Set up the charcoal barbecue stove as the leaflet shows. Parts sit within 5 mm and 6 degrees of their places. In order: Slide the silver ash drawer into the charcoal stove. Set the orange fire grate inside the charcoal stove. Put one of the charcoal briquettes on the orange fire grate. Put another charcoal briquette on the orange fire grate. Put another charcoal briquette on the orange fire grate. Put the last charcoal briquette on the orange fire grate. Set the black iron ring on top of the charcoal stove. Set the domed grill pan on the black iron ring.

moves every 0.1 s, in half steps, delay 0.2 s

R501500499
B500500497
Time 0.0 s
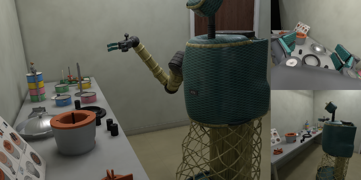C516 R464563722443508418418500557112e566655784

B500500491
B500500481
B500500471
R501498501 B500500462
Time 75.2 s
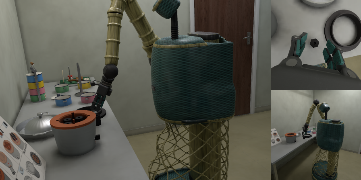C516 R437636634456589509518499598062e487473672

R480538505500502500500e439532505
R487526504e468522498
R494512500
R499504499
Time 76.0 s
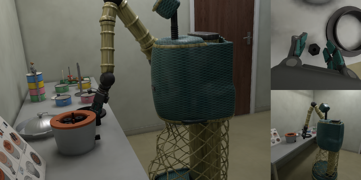C516 R432646635456589510520499598062e473481669

R500500500500500500460
R500500500500500500460
R500500500500500500460
R500500500500500500490
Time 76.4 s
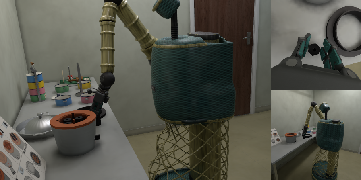C516 R432646635456589510520499598035e473481670

R500500500500500500490
R500500500500500500490
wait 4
R501486499
R501472499
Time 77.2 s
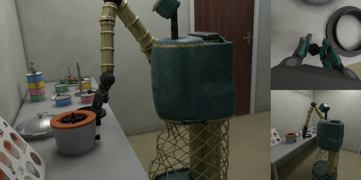C516 R432646635456589509520499598035e473481670

R502458496500502500500
R500446489500504500500
R496430473500508500500
R495420460500514500500
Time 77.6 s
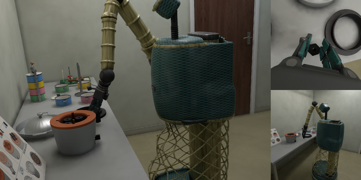C516 R432637634456589510521499598035e478477675

R496414452500518500500
R494412448500520500500
R493414440500520500500
R493418438500520500500
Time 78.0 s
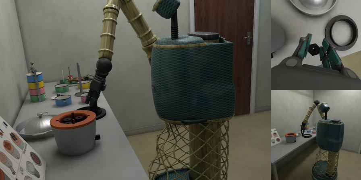C516 R431622626457589515531499595035e482473682

R492426430500520500500
R492434422500520500500
R490452411501520501500
R488470403501520501500
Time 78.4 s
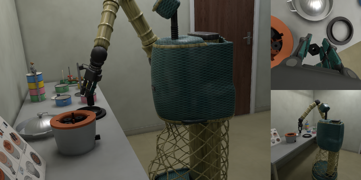C516 R429603610461589522547499588035e484472682

R489488398500518500500
R487498396499518501500e459544428
R489500398499518501500e455550430
R488502401499518501500e455554432
